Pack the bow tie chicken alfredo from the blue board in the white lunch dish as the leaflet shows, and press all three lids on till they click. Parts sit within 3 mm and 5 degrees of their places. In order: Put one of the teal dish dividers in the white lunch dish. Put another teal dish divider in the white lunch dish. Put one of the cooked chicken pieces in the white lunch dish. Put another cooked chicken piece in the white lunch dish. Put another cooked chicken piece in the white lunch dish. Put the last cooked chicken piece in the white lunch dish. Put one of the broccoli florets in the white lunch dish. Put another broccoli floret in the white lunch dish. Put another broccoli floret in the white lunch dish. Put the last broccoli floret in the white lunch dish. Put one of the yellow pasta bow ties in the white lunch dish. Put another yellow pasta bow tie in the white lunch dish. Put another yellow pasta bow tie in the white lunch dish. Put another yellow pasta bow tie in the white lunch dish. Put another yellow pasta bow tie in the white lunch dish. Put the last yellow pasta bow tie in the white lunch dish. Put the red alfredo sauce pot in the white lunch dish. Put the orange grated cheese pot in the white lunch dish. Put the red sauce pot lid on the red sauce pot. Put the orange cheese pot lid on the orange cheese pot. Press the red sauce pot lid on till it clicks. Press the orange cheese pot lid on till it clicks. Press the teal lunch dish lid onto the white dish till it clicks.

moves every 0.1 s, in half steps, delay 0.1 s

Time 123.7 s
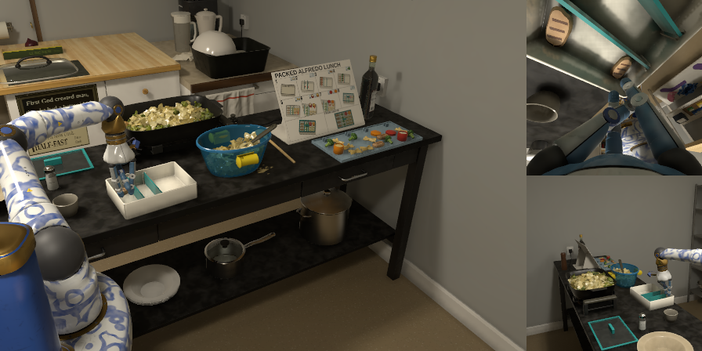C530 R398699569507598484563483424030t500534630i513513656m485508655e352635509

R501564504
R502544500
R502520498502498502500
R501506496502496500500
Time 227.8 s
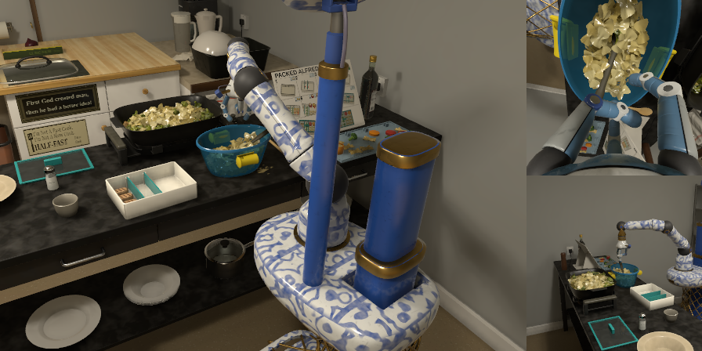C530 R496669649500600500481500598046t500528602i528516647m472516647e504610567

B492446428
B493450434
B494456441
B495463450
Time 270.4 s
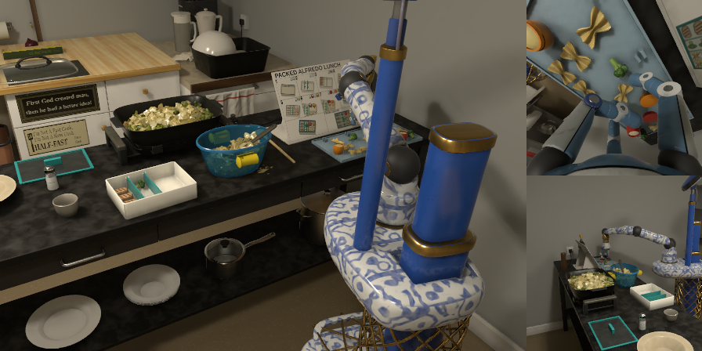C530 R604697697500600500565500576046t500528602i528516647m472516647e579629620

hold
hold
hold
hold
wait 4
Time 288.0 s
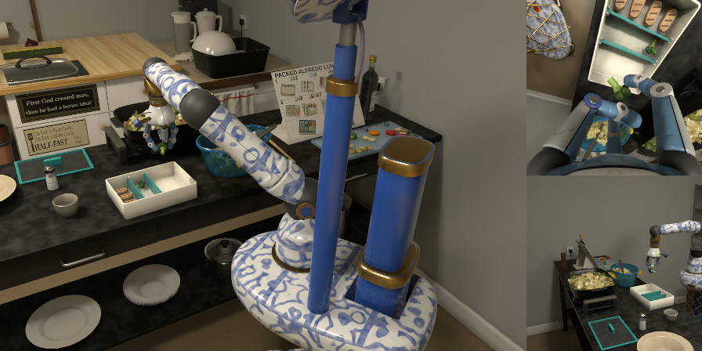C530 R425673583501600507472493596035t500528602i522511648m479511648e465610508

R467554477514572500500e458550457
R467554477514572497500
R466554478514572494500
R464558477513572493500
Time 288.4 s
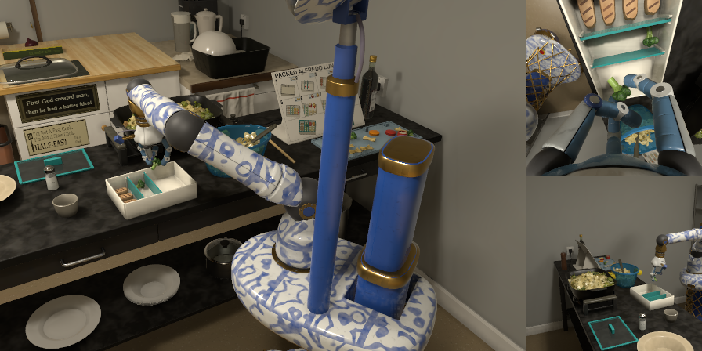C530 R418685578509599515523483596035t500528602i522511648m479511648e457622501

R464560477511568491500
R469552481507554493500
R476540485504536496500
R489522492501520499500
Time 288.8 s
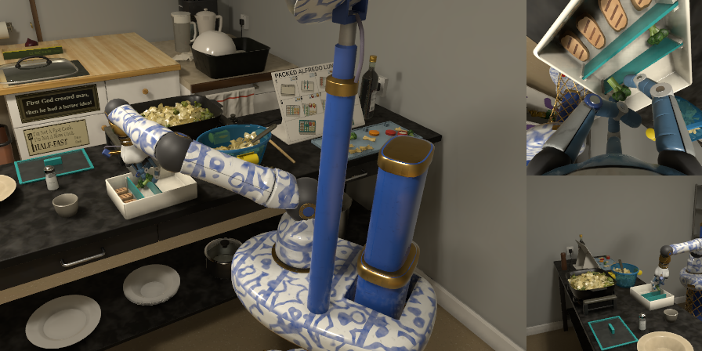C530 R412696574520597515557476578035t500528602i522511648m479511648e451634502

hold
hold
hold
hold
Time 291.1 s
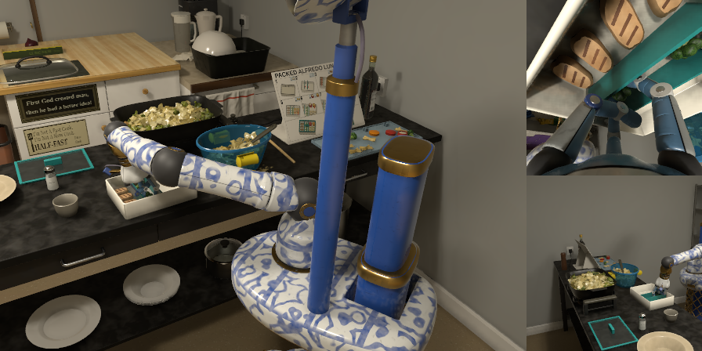C530 R411710573520597516560475576035t500528602i522511648m479511648e449641500

Ri504502500m497502499
Ri504502500m497502499
Ri502501500m498502500
Ri499500499m499501500
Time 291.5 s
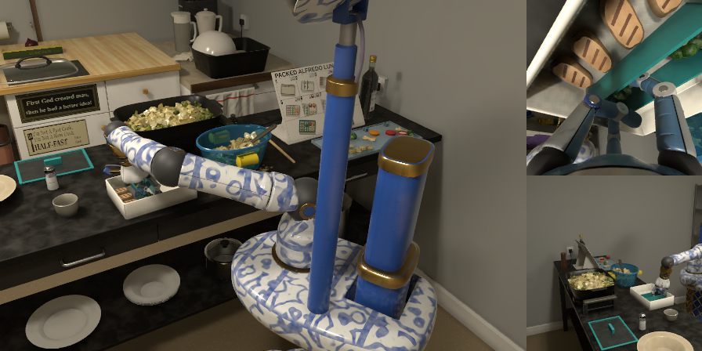C530 R411710573520597516560475576041t500528602i526513648m476513648e449641500

hold
Ri499501499m500501499
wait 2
R501466501
R501432504500496500500
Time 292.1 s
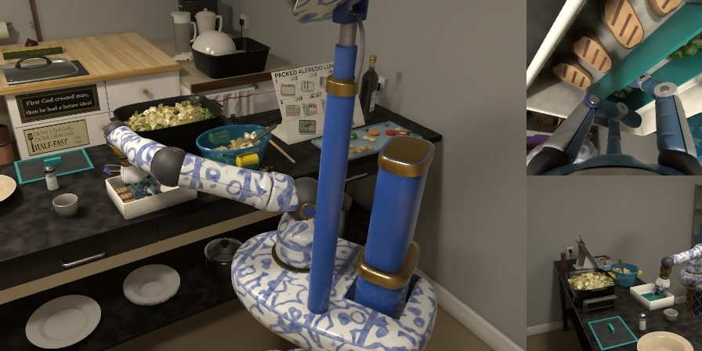C530 R411710573520597516560475576041t500528602i525514647m476514647e450640500

R502430510494476500500
R505450515487454499500
R506468520486442497500e510474521
R507478521484436496500e510480524
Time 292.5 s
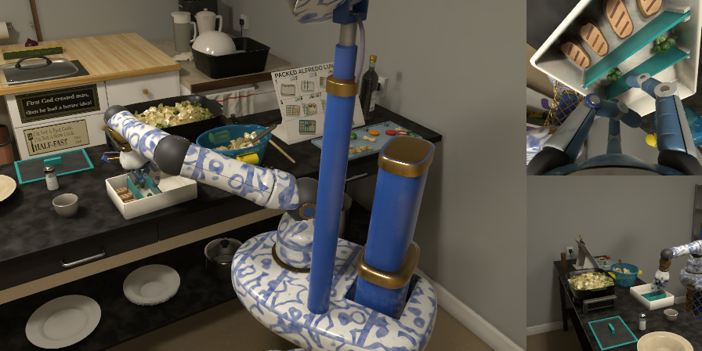C530 R412697575517597515541480589041t500528602i525514647m476514647e452632503

R505484521484434493500e509486528
R503488523484434493500
R506492523486434492500
R506494520487434490500
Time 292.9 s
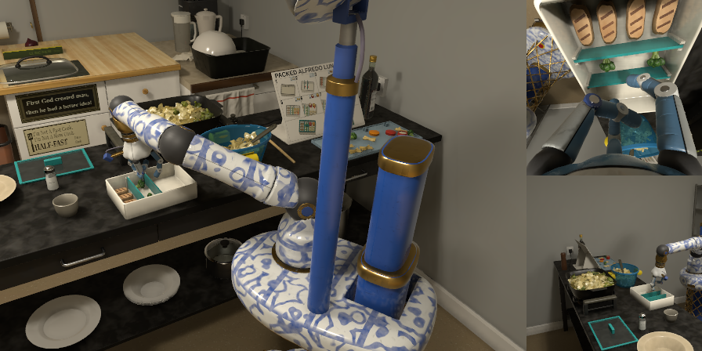C530 R413694580515598512494489599041t500528602i525514647m476514647e454629509

R505494521488434489500
R505494521490434487500
R505494521493436485500e502508518
R505494521495436485500e500508508
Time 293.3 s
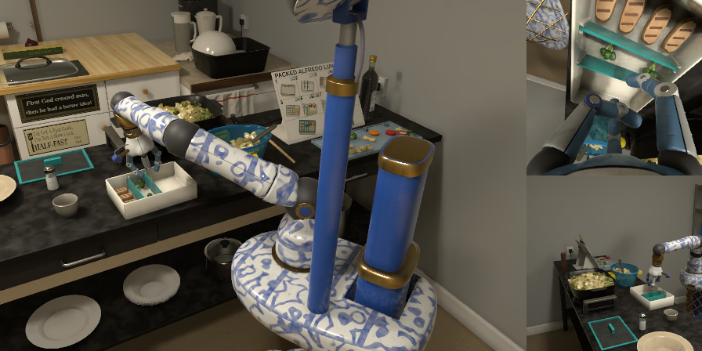C530 R414692584518598512447499585041t500528602i525514647m476514647e455629515

R505496521497434486500
R506494520498434484500
R506494520500434483500
R506494523503434483500
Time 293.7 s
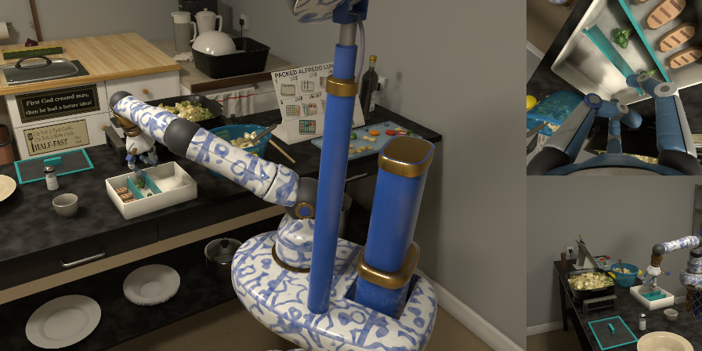C530 R415691589522595521414509551041t500528602i525514647m476514647e456629515

R507494524505436486500
R507494524507438487500e502482472
R506494520505450489500
R505494515504466493500
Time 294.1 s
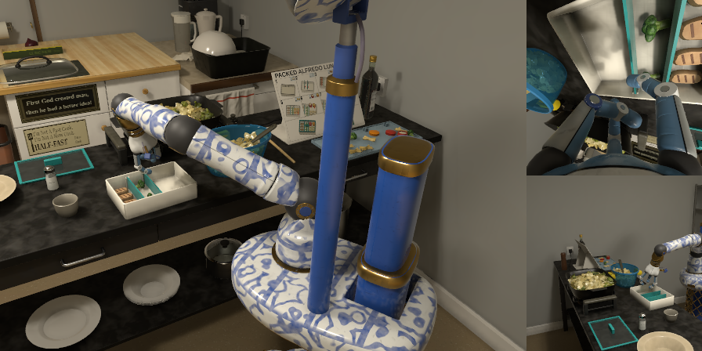C530 R416690594519592534402518508041t500528602i525514647m476514647e456625511

R503496508503482497500
hold
hold
hold
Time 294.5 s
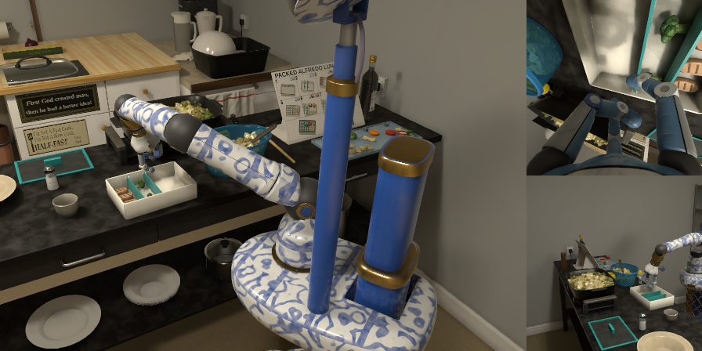C530 R417690596517591537402520497041t500528602i525514647m476514647e457624510

hold
Ri513508500m486508501
Ri519511503m481511503
Ri519511502m481511502
Ri519511500m481511500
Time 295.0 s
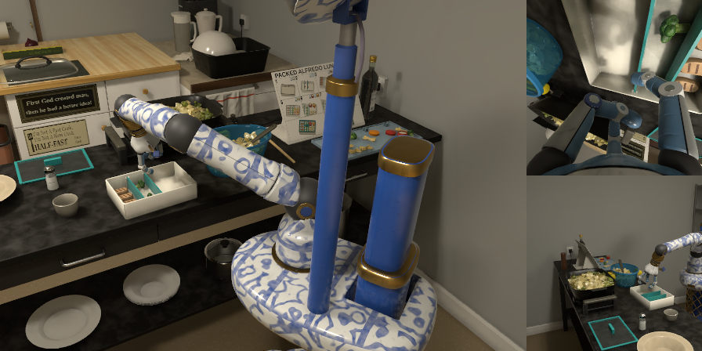C530 R417690596517591537402520497061t500528602i538522649m462522649e457624510

Ri517510499m481511498
Ri514508499m481511497
Ri510506499m481511495
Ri508505499m481511493
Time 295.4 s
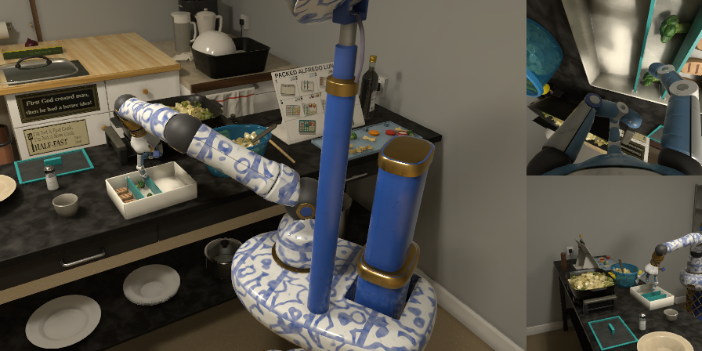C530 R417690596517591537402520497096t500528602i558534649m437536647e457624510

Ri507504499m483510492
Rt500500499i506504499m487507494
Rt500500498i506503499m491505496
Ri506503499m493504497
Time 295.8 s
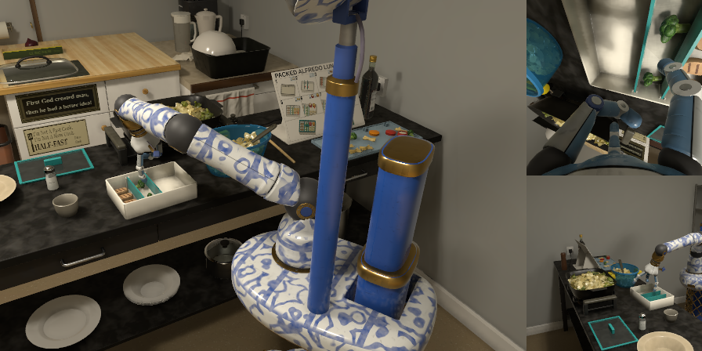C530 R417690596517591537402520497114t500528602i566538648m421546640e457624510

Rm494504497
Rm494503496
Rt500500501m494503496
Rt500500502
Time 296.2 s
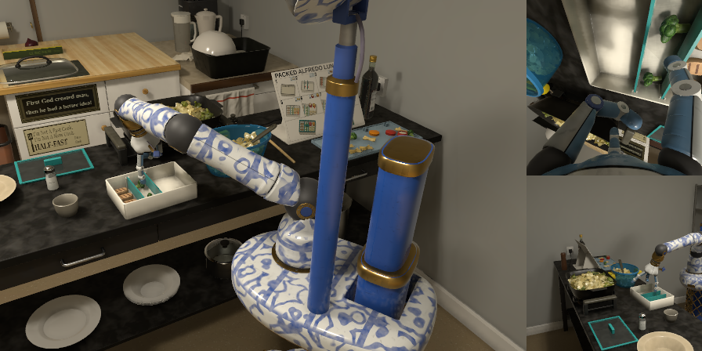C530 R417690596517591537402520497124t500528600i571541647m413550636e457624510

Rt500500501
R500502500t500500498
R499520501
R496540504t500500499
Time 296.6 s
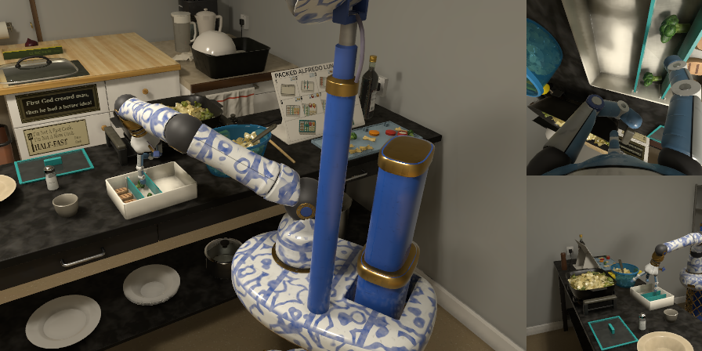C530 R417690596517591537402519497127t500528600i571541647m409552633e457624510

R496554504499500501500t500500502
R499558501t500500503
R501546501
R501530499
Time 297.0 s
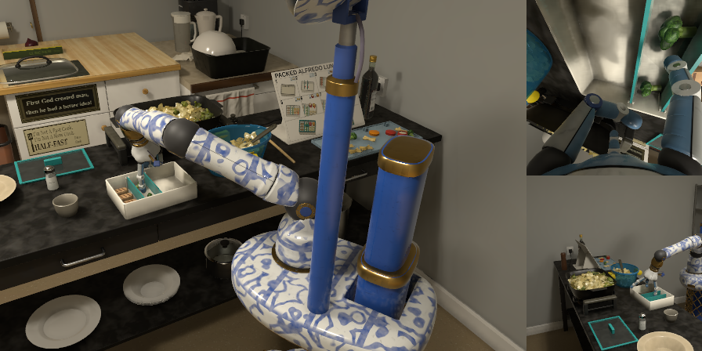C530 R416701597517592536402519497127t500528602i571541647m409552633e455629511

R504514496
R507504490
R508500491
R508500491t500501502
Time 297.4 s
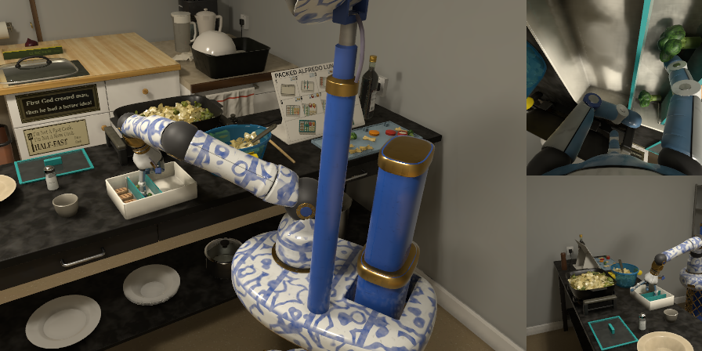C530 R417704595516592537402519497127t500528602i571541647m409552633e455628509

R510498490t500501503
R510498490t500501504
Rt500500503e497502489
hold
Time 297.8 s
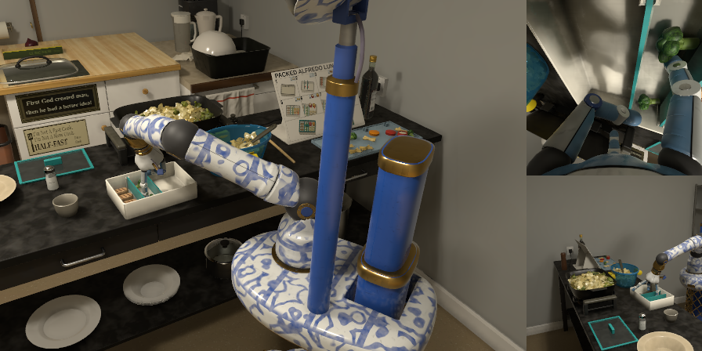C530 R419704594516592537402519497128t500529606i571541647m409552633e455627507

hold
R497500503
hold
hold
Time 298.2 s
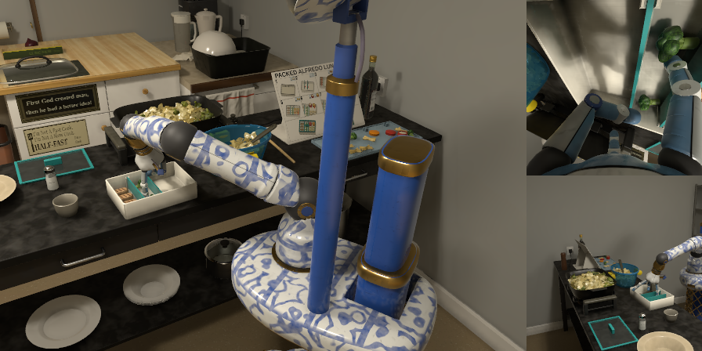C530 R418704594517592537402519497128t500529607i571541647m409552633e454628507

hold
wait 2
R506500508
R512500514
R513500507
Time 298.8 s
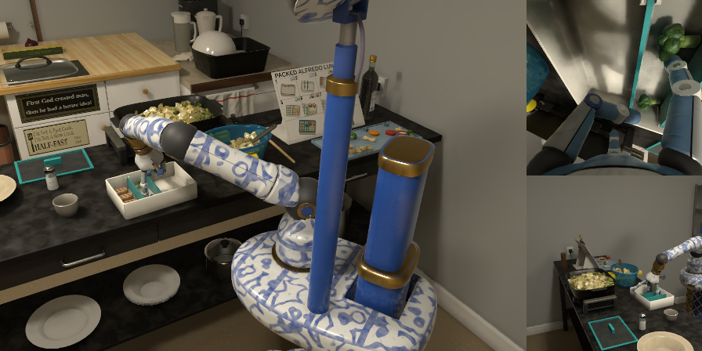C530 R419704595517592537402519497128t500529607i571541647m409552633e455627508

R510498496
R508498489
R508500489
R504500493
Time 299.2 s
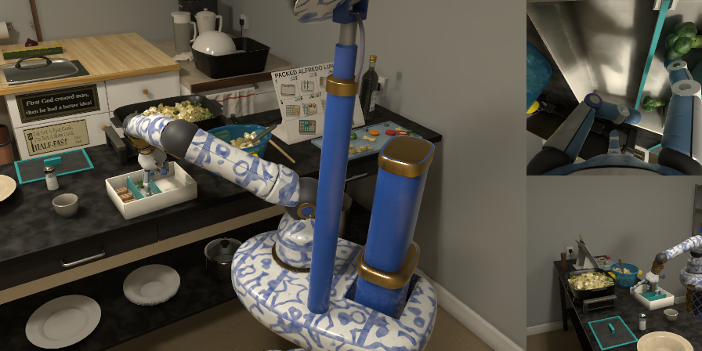C530 R421704594516592537402519497128t500529607i571541647m409552633e455626506

hold
hold
R499500504
hold
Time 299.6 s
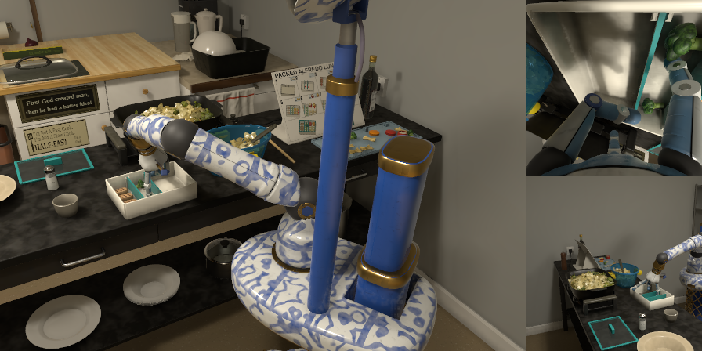C530 R421704594516592537402519497128t500529607i571541647m409552633e455626506

hold
hold
hold
hold
R488498489
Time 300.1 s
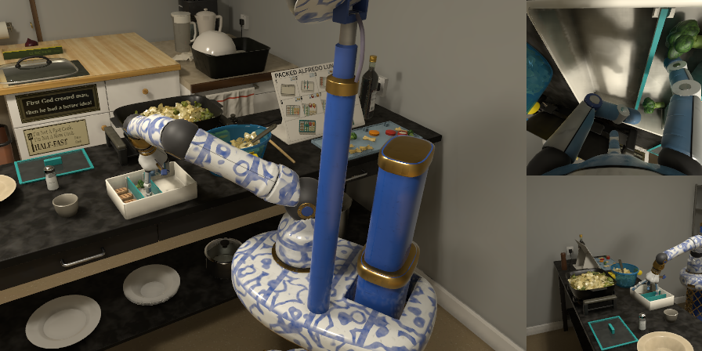C530 R421704594517592537402519497128t500529607i571541647m409552633e455626506

R477498481
R483500480
R497500489
R506500491
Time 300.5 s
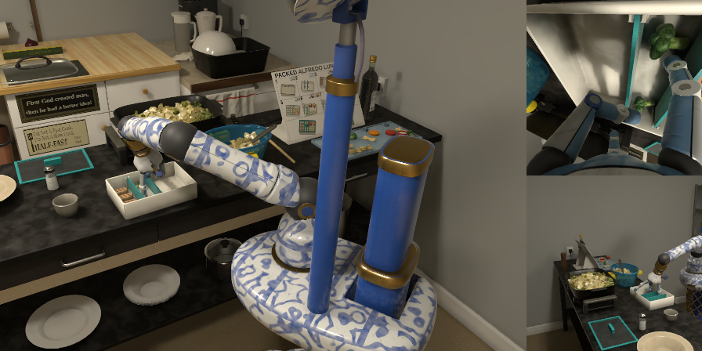C530 R418704591517592537402519497128t500529607i571541647m409552633e455626504

R506500491
hold
hold
R499498501
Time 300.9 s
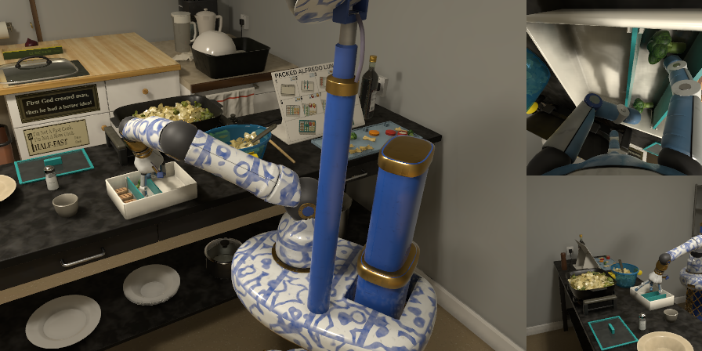C530 R419704590516592537402519497128t500529607i571541647m409552633e455625503

R497494503
R500464503
R501434501
R500430500
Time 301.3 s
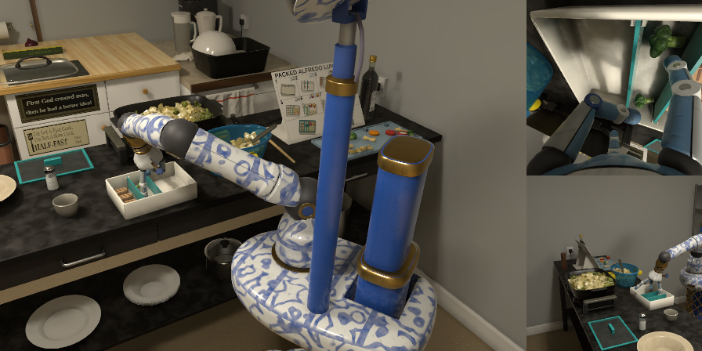C530 R419697590516592537402519497128t500529607i571541647m409552633e457622503

R500446500
R501470501
hold
hold
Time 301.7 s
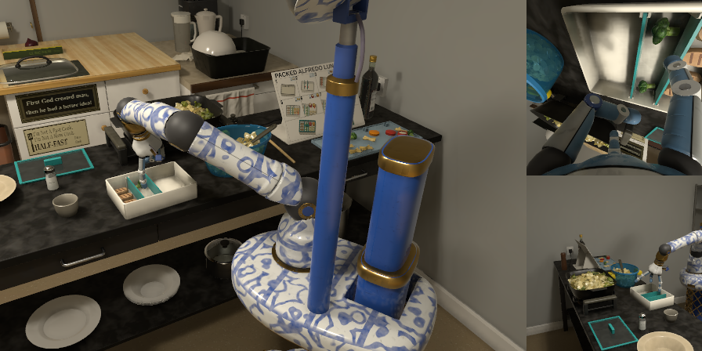C530 R419690590516592537402519497128t500529607i571541647m409552633e458619504

hold
hold
R497520503e490518502
R497544506499502499500
R497556506
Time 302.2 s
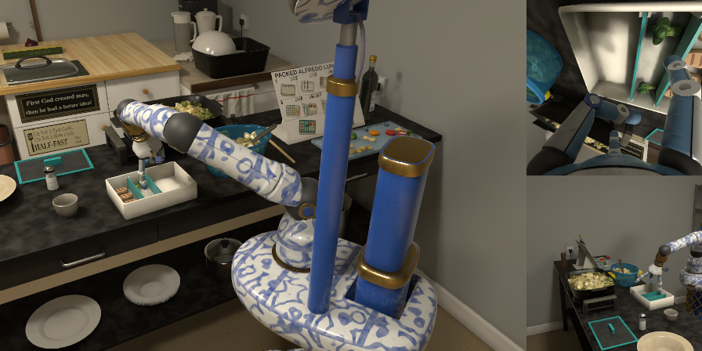C530 R419694591517592536402519498128t500529607i571541647m409552633e457623504

R499556501
R501544499
R501530499
R501512496
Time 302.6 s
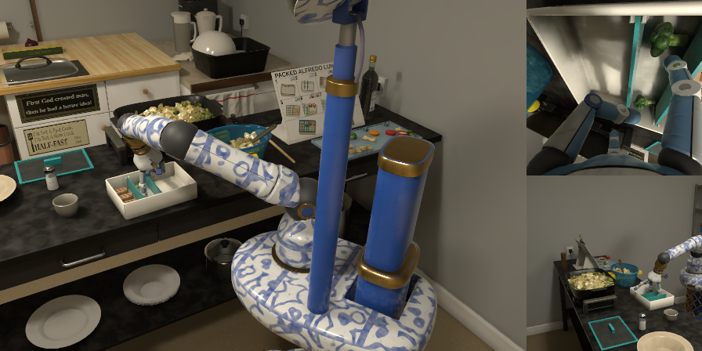C530 R419704591518592536402520498128t500529607i571541647m409552633e455626505

R504504493
R504500493
hold
R499498501
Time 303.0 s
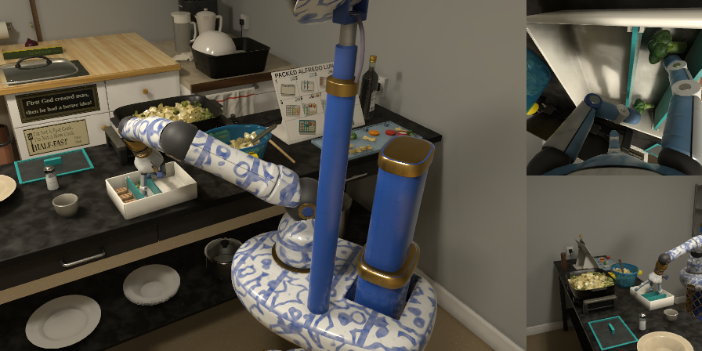C530 R419704590517592536402519498128t500529607i571541647m409552633e455626504

R497494503
R499464501
R501434501
R503430500
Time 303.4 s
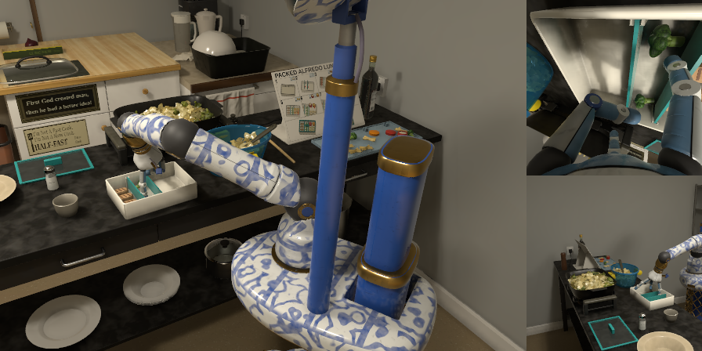C530 R419697590517592536402519498128t500529607i571541647m409552633e457623504

R500446500e508484497
R500470500
hold
hold
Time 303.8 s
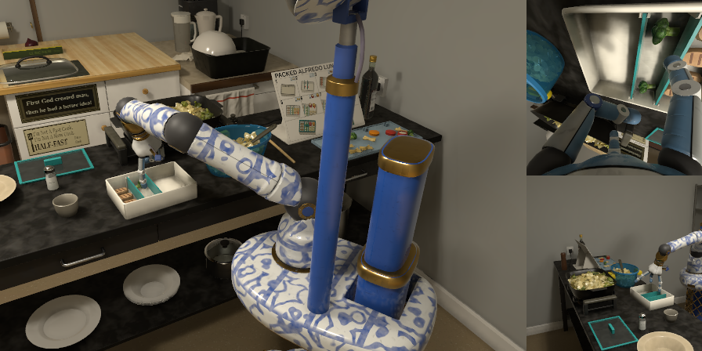C530 R419690590517592536402519498128t500529607i571541647m409552633e458620504

hold
hold
R499522504
R497544506
R499556504
